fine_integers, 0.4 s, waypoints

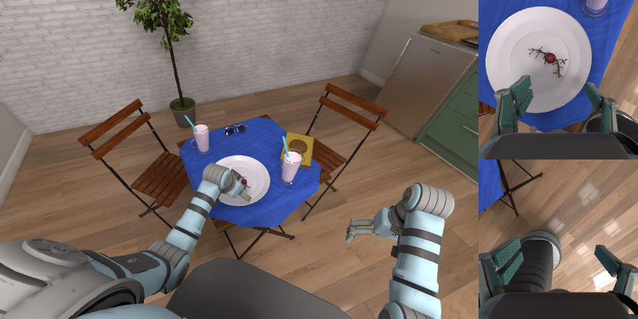R 455 -212 839, 0 0 -100, 0 -100 0, 120. L 503 230 779, 47 -4 -88, -26 -96 -9, 93. Camera 93 33 1433, 62 29 -73, 42 -91 0
45452,-21221,83939,31411,-2,6,11997,50268,22951,77931,-29906,4317,-7637,9276

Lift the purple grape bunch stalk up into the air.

45437,-21210,83947,31415,-3,3,11999,50981,22320,77873,-30281,3589,-7843,9277
